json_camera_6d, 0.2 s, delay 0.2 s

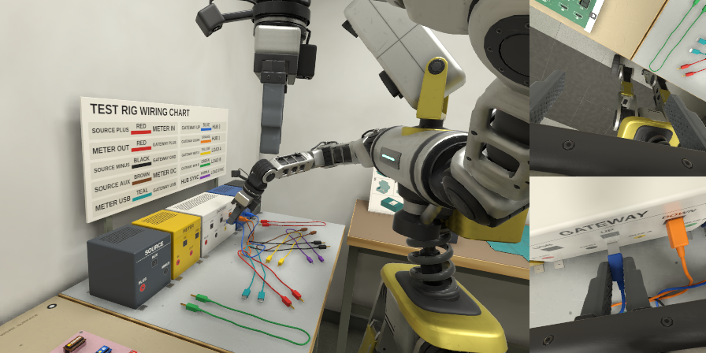R -109 145 1034, -53 78 34, 34 -17 92, 14. L 10 -48 392, -7 98 20, 7 -20 98, 110. Base. Camera 453, 6 -98 -20
{"right": {"position": [-0.109, 0.145, 1.034], "rotation": [-0.780, -0.601, 0.178, 0.341, -0.170, 0.925], "gripper": 0.014}, "left": {"position": [0.010, -0.048, 0.392], "rotation": [-0.996, -0.077, 0.053, 0.067, -0.195, 0.978], "gripper": 0.110}, "base": [0.000, 0.000, 0.000]}

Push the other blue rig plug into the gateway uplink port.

{"right": {"position": [-0.113, 0.145, 1.034], "rotation": [-0.785, -0.592, 0.181, 0.341, -0.169, 0.925], "gripper": 0.000}, "left": {"position": [0.010, -0.048, 0.392], "rotation": [-0.996, -0.077, 0.053, 0.067, -0.195, 0.978], "gripper": 0.110}, "base": [0.000, 0.000, 0.000]}
